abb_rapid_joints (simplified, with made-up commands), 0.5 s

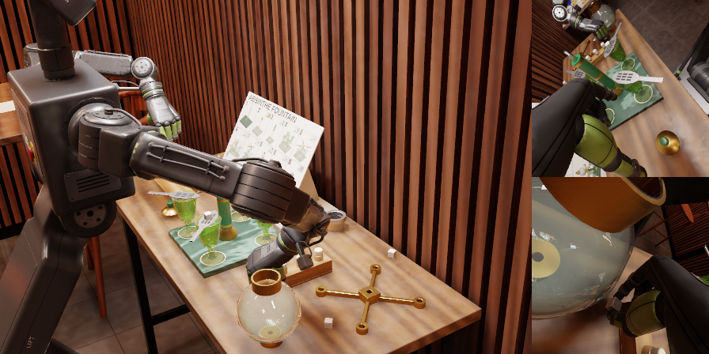R joints 77 58 -117 96 120 -64 -133, 315 -265 36, 9 15 -98, -87 49 0, 4, tips 15 32 124, 16 59 126, 6 43 68, -10 41 61, -21 40 55. L joints 89 89 -100 124 118 -62 -65, 298 277 215, 0 0 -100, 0 100 0, 72, tips 15 12 123, 15 -106 124, 6 -43 74, -10 -40 66, -22 -39 59. Torso joints 441. Base. Camera -186 -1270 858, 42 80 -43, 87 -49 -7
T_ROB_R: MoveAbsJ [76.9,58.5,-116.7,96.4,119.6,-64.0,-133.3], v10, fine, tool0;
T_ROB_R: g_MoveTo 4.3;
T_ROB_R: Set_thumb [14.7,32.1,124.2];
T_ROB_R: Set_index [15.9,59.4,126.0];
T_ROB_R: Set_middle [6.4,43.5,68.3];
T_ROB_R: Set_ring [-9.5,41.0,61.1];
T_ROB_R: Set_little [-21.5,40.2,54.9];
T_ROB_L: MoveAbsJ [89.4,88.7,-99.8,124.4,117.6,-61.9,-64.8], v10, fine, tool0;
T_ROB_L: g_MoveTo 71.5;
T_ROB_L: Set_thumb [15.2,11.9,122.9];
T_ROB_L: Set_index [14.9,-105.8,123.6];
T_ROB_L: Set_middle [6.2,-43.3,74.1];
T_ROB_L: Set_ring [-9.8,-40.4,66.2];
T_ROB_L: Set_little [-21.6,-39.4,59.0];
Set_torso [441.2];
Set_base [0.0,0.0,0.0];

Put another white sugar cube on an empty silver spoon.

T_ROB_R: MoveAbsJ [88.0,55.0,-115.0,113.9,119.0,-67.4,-116.2], v300, fine, tool0;
T_ROB_R: g_MoveTo 0.0;
T_ROB_R: Set_thumb [15.9,38.1,123.3];
T_ROB_R: Set_index [16.6,54.2,124.6];
T_ROB_R: Set_middle [6.4,43.4,68.0];
T_ROB_R: Set_ring [-9.6,40.4,61.6];
T_ROB_R: Set_little [-21.3,40.3,54.9];
T_ROB_L: MoveAbsJ [89.3,88.7,-99.9,124.4,117.5,-61.8,-64.9], v10, fine, tool0;
T_ROB_L: Set_thumb [15.4,11.7,123.6];
T_ROB_L: Set_index [14.9,-106.0,123.7];
T_ROB_L: Set_middle [6.2,-43.7,73.4];
T_ROB_L: Set_ring [-9.8,-40.4,65.8];
T_ROB_L: Set_little [-21.4,-39.4,59.1];
Set_torso [442.1];
Set_base [-0.2,-0.1,0.0];
